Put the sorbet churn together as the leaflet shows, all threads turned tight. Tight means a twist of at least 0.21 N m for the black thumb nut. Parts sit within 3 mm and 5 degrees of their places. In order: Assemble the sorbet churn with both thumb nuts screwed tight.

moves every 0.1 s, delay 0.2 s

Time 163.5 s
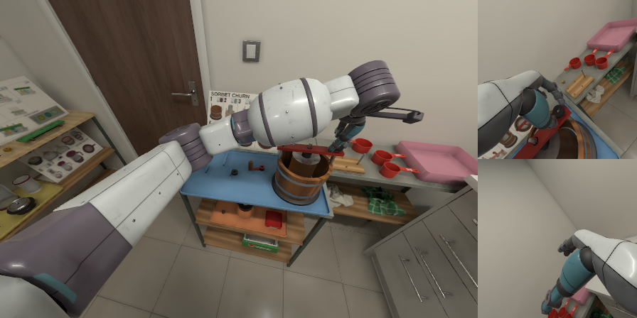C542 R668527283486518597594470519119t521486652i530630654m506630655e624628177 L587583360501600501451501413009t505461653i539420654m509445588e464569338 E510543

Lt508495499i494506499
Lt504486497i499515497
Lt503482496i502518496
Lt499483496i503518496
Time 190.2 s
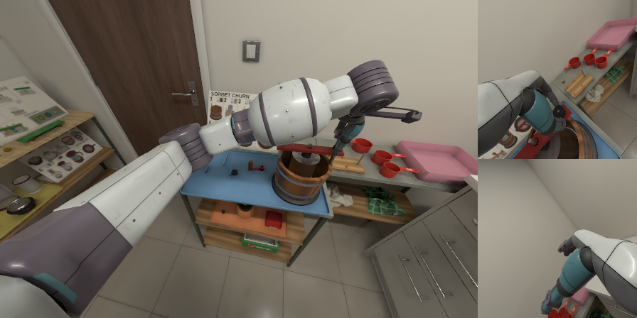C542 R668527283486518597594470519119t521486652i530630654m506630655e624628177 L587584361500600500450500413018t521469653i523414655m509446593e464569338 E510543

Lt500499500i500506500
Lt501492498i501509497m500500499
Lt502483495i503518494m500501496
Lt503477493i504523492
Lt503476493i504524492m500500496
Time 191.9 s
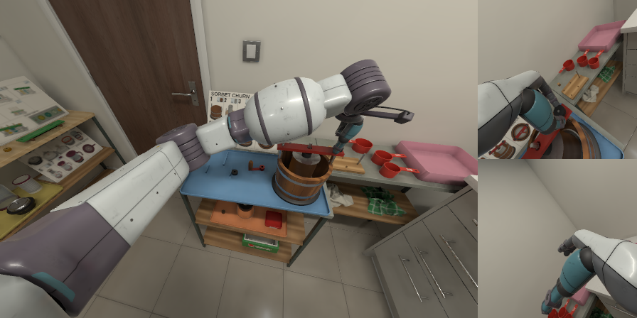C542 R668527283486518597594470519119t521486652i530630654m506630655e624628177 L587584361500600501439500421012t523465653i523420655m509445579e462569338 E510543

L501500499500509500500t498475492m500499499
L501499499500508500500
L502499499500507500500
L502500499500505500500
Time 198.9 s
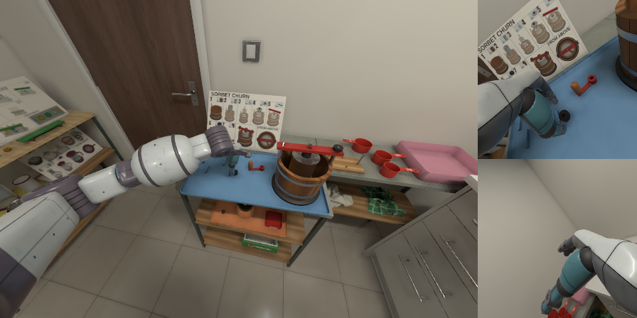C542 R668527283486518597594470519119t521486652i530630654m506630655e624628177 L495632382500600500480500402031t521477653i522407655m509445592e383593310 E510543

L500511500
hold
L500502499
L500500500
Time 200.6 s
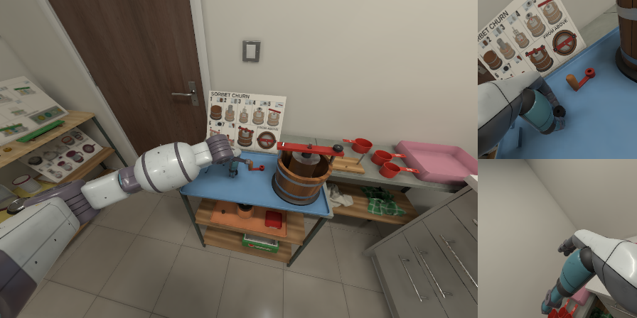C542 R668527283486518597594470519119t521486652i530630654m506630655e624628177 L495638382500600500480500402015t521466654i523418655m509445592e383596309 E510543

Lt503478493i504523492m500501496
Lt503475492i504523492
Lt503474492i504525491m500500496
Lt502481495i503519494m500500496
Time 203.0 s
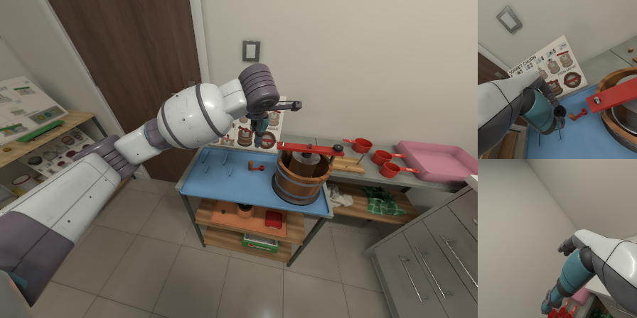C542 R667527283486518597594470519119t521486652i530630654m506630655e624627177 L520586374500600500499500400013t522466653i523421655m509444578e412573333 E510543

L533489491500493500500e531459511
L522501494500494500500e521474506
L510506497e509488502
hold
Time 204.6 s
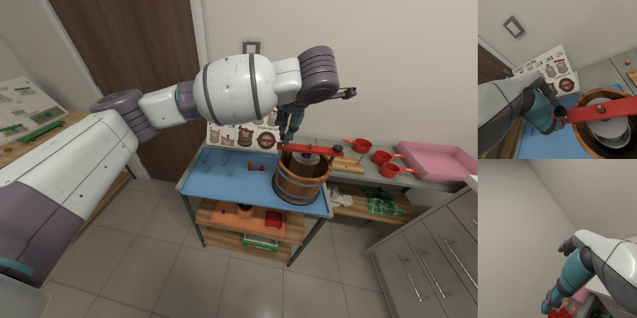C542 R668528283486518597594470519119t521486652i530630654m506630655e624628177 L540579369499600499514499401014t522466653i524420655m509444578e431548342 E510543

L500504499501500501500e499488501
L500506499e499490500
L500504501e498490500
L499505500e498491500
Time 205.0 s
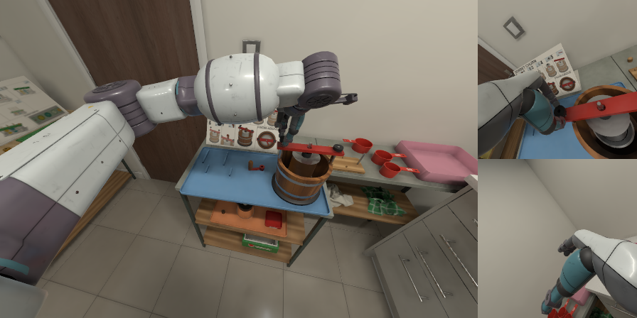C542 R668527283486518597594470519119t521486652i530630654m506630655e624627177 L540580368496600501514501401014t522466653i524420655m509444578e431543342 E510543

L499506500t502487497i502512497e498492500
L500503501t501488497i501511497e499490500
L500505500e499491500
Lt502485496i502513496
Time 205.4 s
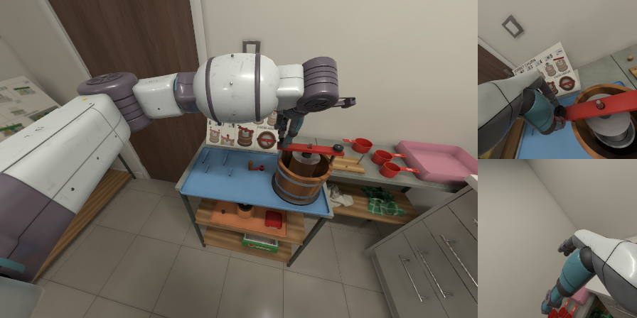C542 R667527283486518597594470519119t521486652i530630654m506630655e624627177 L540582368496600501514502401014t522467653i524421655m509444578e430538342 E510543

L500499501t503482495i503517495e500504500
hold
Lt502482495
L500500500
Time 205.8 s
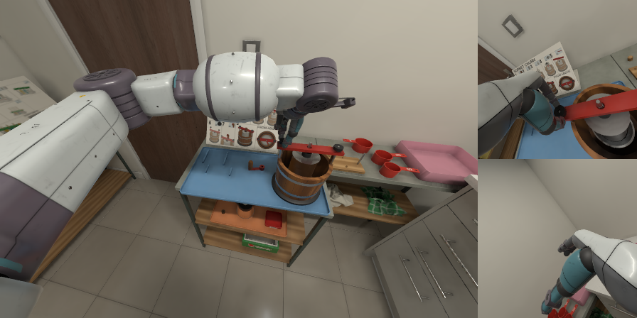C542 R667527283486518597594470519119t521486652i530630654m506630655e625627177 L540582368496600501514501401013t522466653i524421655m509444578e430537342 E510543

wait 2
Lt501491498i501508498m500500501
Lt500503500i500497500m500500503
Lt500505500i500495500
Lm500500503
Lt500502500m500500503
hold
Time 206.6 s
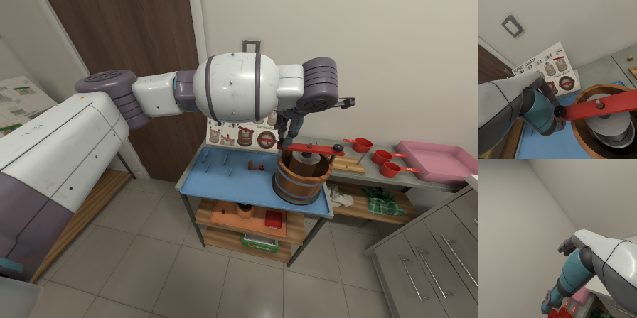C542 R667527283486518597594470519119t521486652i530630654m506630655e625627177 L540582368496600501514501401018t522469653i524418655m509444581e430537342 E510543

Lt500499500i500501500m500500502
Lt501494499i501506499m500500502
Lt501486498i501514498
Lt502482496i502518496
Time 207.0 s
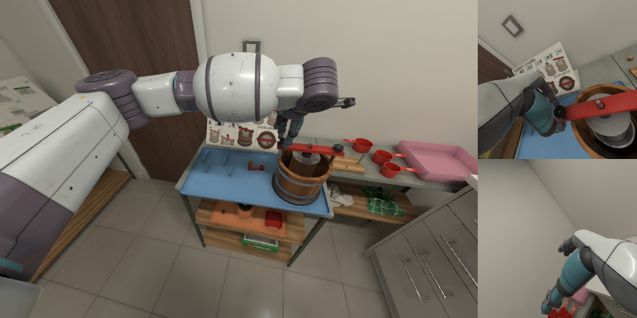C542 R667527283486518597594470519119t521486652i530630654m506630655e625627177 L540582368496600501514501401020t522470653i524417655m509444584e430537342 E510543

Lt498483497i503517496m500500501
Lt497483496
Lt497482496i504517495
Lt497482496i504517495
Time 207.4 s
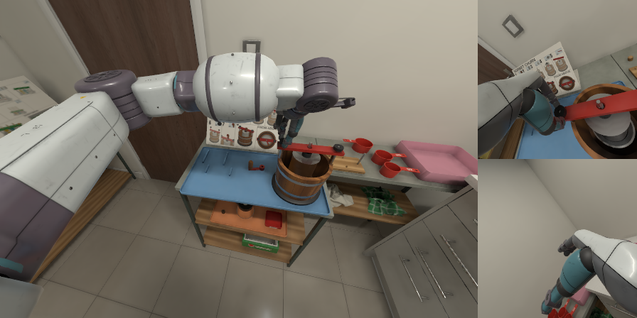C542 R667527283486518597594470519119t521486652i530630654m506630655e625627177 L540582368496600501514502401013t521466653i525421655m509444586e430537342 E510543

Lt498481496i505518494
Lt499480496i504519494
Lt500480497i502520494m500500501
Lt502480498i500520495
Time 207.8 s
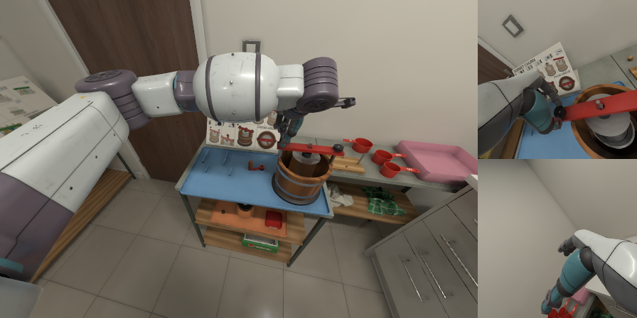C542 R667527283486518597594470519119t521486652i530630654m506630655e625627177 L540582368496600501514502401010t513463653i532422655m509444586e430537342 E510543

Lt504480498
Lt497498500i503504499
L499501500t495501500i503501499
Lt495503500i503499499
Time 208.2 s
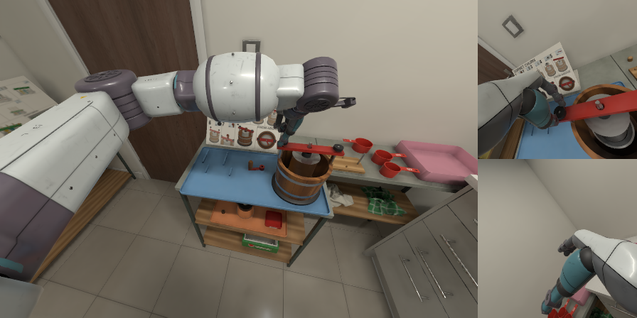C542 R667527283486518597594470519119t521486652i530630654m506630655e625627177 L540582368497600501514502401001t506457653i540427655m509444587e430537342 E510543

Lt500505500i499496500
Lt509509500i492492500
Lt516510500i485491500
Lt517508500i484494500
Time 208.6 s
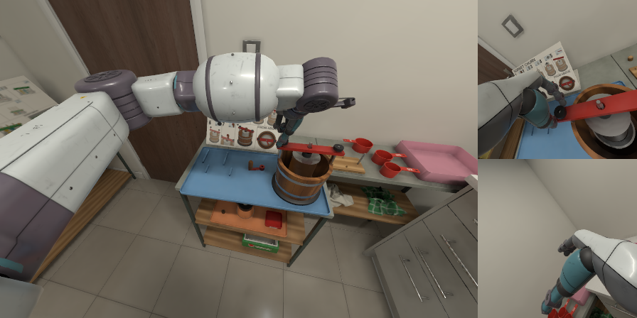C542 R667527283486518597594470519119t521486652i530630654m506630655e625627176 L540582368496600501514501401007t503461653i542424655m509444587e430537342 E510543

Lt511501499i490500499
Lt506491498i496510498
Lt503483497i501517497
Lt499482496i502517496
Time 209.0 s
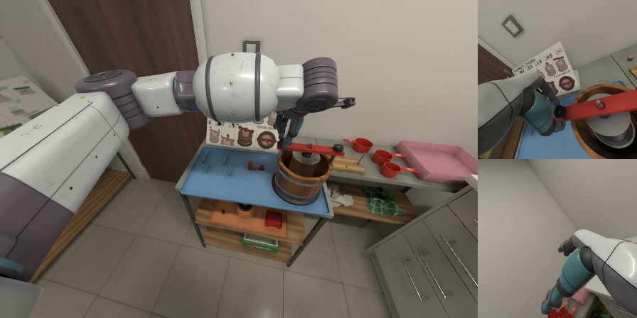C542 R667527283486518597594470519119t521486652i530630654m506630655e625627177 L540582368496600501514501401017t521469653i525418654m509444587e430537342 E510543

Lt498483496i503516496
Lt498483496i504516495
Lt498482496i504517495
Lt498481496i504517495
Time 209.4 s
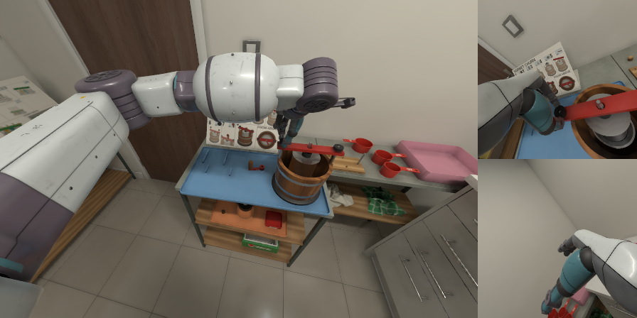C542 R667527283486518597594470519119t521486652i530630654m506630655e625627177 L540582368496600501514502401013t519466653i525422655m509444587e430537342 E510543

Lt499480497i504518495
Lt500480497i503519495
Lt501480497i501519495
Lt504480497i499520494
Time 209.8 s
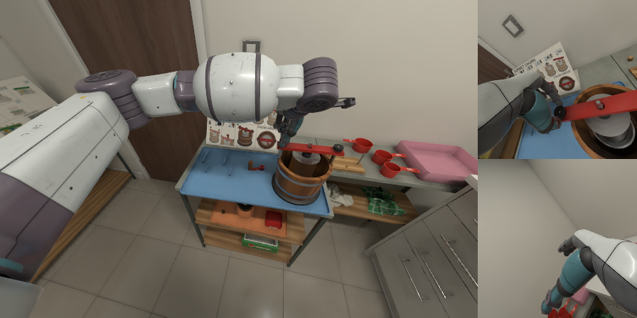C542 R667527283486518597594470519119t521486652i530630654m506630655e625627177 L540582368496600501514502401009t511463653i533423655m509444587e430537342 E510543

Lt496497500i503505499
Lt496500500i503502499
Lt495502500i503499500
Lt498503500i501498500
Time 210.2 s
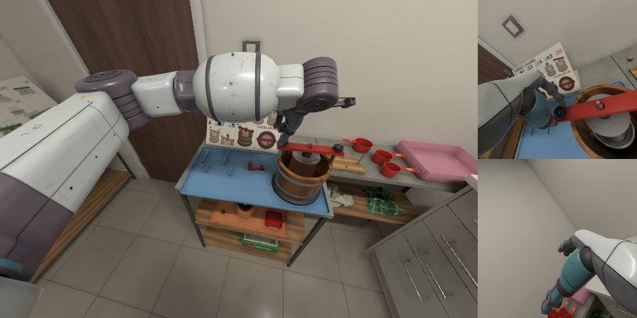C542 R667527283486518597594470519119t521486652i530630654m506630655e625627177 L540582368497600501514502401002t505458653i541427655m509444587e430537342 E510543

Lt505507500i495494500
Lt513510500i487491500
Lt518509500i484492500
Lt514504499i487497499
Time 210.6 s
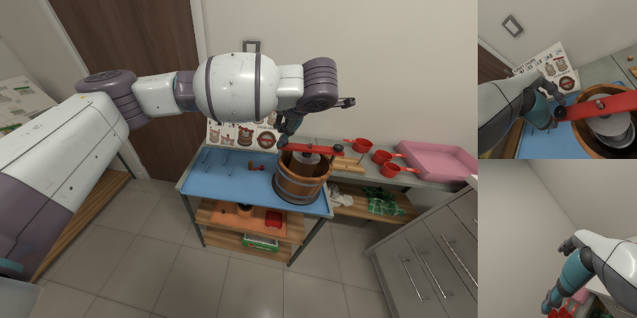C542 R667527283486518597594470519119t521486652i530630654m506630655e625627177 L540582368496600501514501401010t505463653i539423655m509444587e430537342 E510543

Lt508495499i494506499
Lt504486497i499514497
Lt502482497i501517496
Lt498483496i502517495
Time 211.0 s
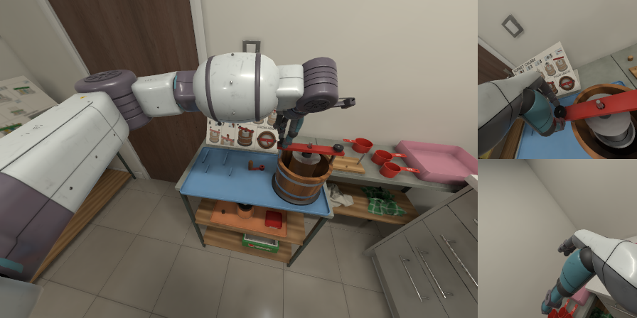C542 R667527283486518597594470519119t521486652i530630654m506630655e625627177 L540582368496600501514501401015t521468653i524420654m509444587e430537342 E510543

Lt498483496i504517495
Lt498482496i505517495
Lt498482496i505517495
Lt499481497i504518495
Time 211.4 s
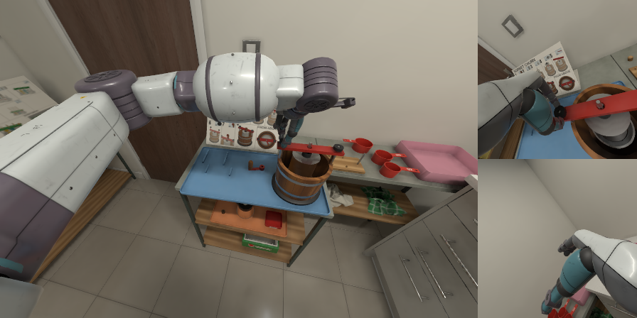C542 R667527283486518597594470519119t521486652i530630654m506630655e625627177 L540582368496600501514501401013t518466653i526421654m509444587e430537342 E510543

Lt499480497i503519495
Lt501480497i502519495
Lt502480497i500520494
Lt504481497
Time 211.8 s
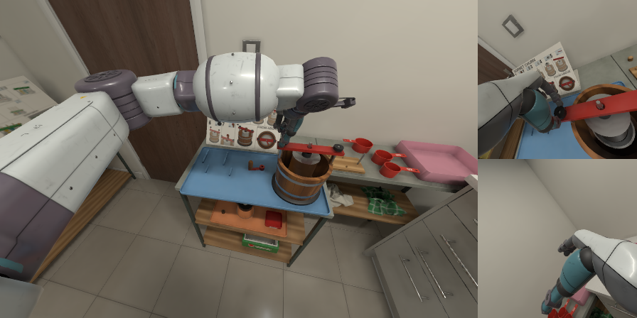C542 R667527283486518597594470519119t521486652i530630654m506630655e625627177 L540582368496600501514502401008t510462653i534424655m509444587e430537342 E510543

Lt496498500i503503499
Lt495502500i504500499
Lt496503500i503499500
Lt502506500i498496500
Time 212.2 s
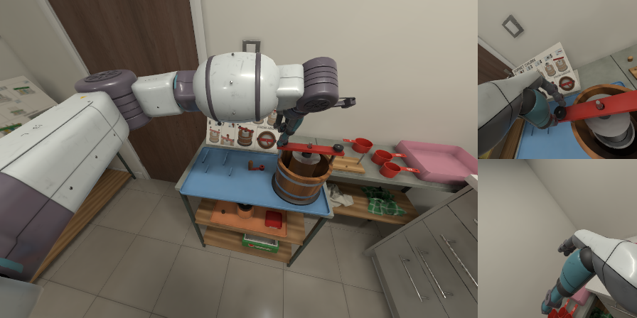C542 R667527283486518597594470519119t521486652i530630654m506630655e625627177 L540582368496600501514502401002t504458653i541427655m509444587e430537342 E510543

Lt510510500i490492500
Lt517510500i485491500
Lt516507500i485494500
Lt510499499i491502499
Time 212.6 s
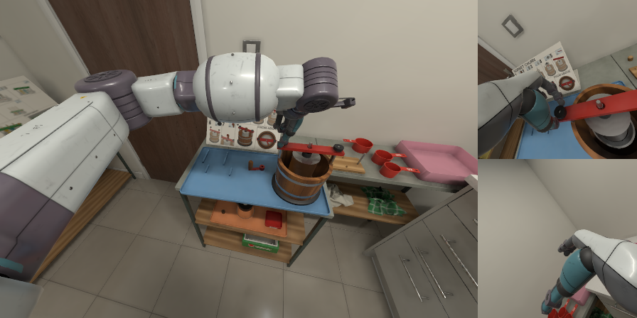C542 R667527283486518597594470519119t521486652i530630654m506630655e625627177 L540582368496600501514501401013t509465653i536420655m509444587e430537342 E510543

Lt505489498i497511498
Lt503483497i501517497
Lt499483497i502517496
Lt498483496
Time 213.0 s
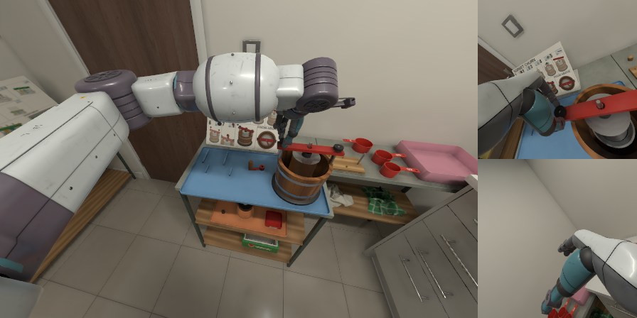C542 R667527283486518597594470519119t521486652i530630654m506630655e625627177 L540582368496600501514501401015t521467652i524420654m509444587e430537342 E510543

Lt498483496i504517495
Lt498482496i505517495
Lt498481496i505518494
Lt499480497i504519495
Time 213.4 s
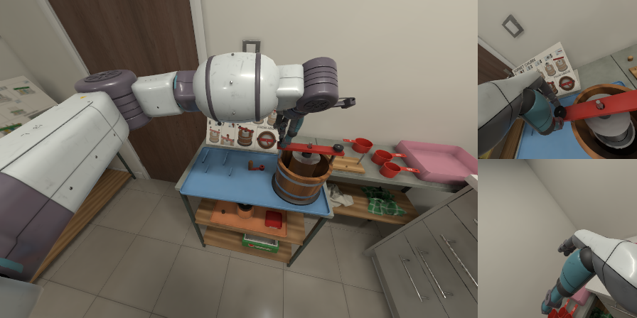C542 R667527283486518597594470519119t521486652i530630654m506630655e625627176 L540582368496600501514502401013t517466653i527421655m509444587e430537342 E510543

Lt500480497i502519495
Lt502480497i500519494
Lt504481497i498519494
Lt497497500i504504499
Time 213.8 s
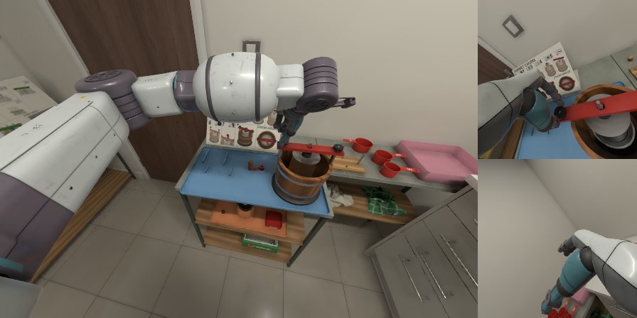C542 R667527283486518597594470519119t521486652i530630654m506630655e625627177 L540582368496600501514502401006t508460653i536425655m509444587e430537342 E510543

Lt496501500i504502499
Lt496502500i504500499
Lt499504500i500497500
Lt506508500i493493500
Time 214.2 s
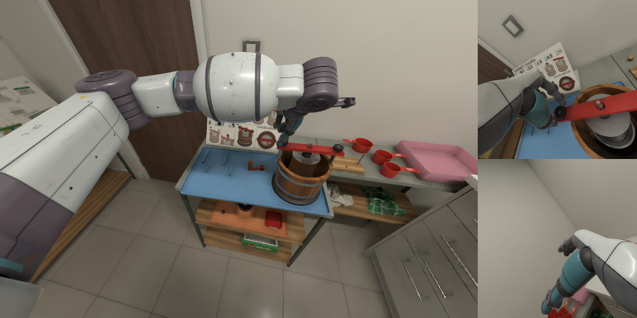C542 R667527283486518597594470519119t521486652i530630654m506630655e625627177 L540582368496600501514502401003t503458653i542427655m509444587e430537342 E510543

Lt514510500i486491500
L500500500t517509500i483493500
Lt513503500i489499500
Lt507493499i495508499
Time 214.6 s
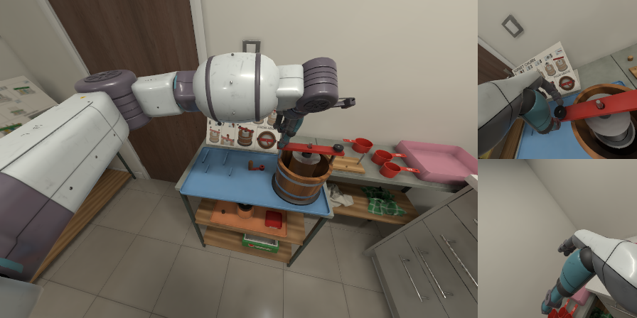C542 R667527283486518597594470519119t521486652i530630654m506630655e625627177 L540582368496600501514501401016t513467653i533418655m509444587e430537342 E510543

Lt503484497i500516497
Lt502482496i501517496
Lt498483496i502517495
Lt498483496i504517495
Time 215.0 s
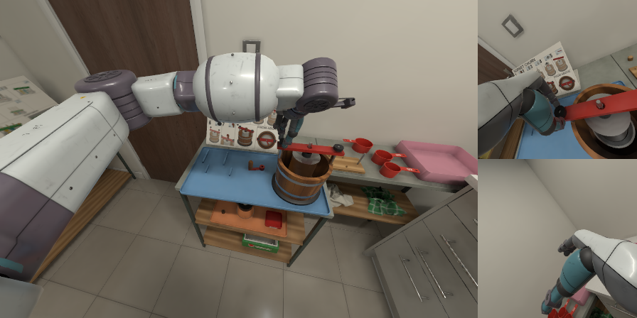C542 R667527283486518597594470519119t521486652i530630654m506630655e625627177 L540583368496600501514501401014t521467653i524421655m509444587e430537342 E510543

Lt497482496i505517495
Lt497481496i505518495
Lt498480496i504518494
Lt500480497i504519495
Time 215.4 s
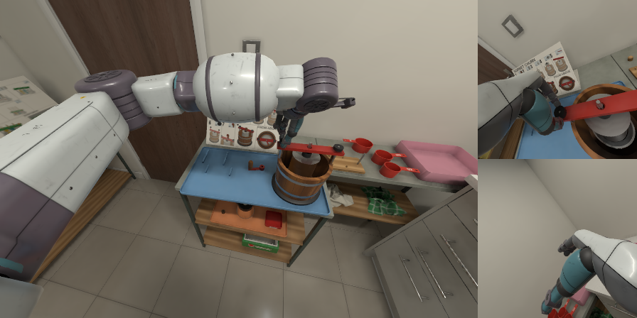C542 R667527283486518597594470519119t521486652i530630654m506630655e625627176 L540583368496600501514502401012t516465653i528422655m509444587e430537342 E510543

Lt501479497i502519494
Li500520495
Lt505481497
Lt496500500i503503499
